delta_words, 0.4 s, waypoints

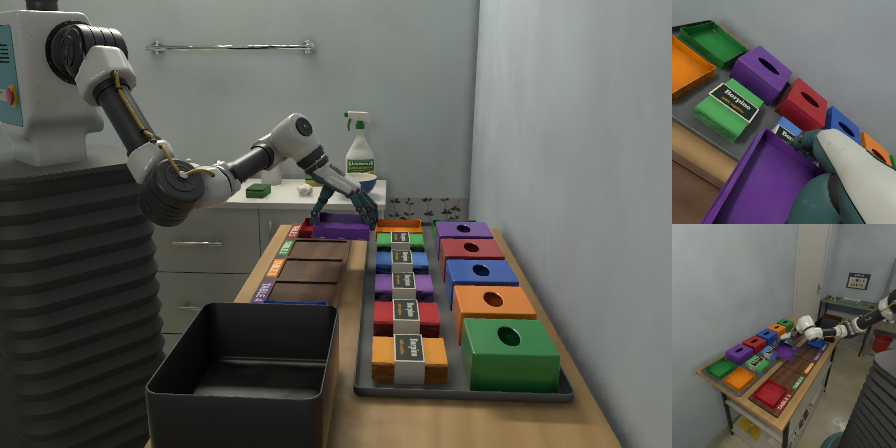R 14 379 1331, 0 100 0, 100 0 -9, 96, tips 15 -19 119, 21 111 121, 4 110 123, -12 110 120, -28 102 104. Base. Camera 486, 0 28 96, 100 1 0

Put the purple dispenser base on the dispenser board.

R right 0t498506501i500491503m500496501r500494502l500501499 B410469501
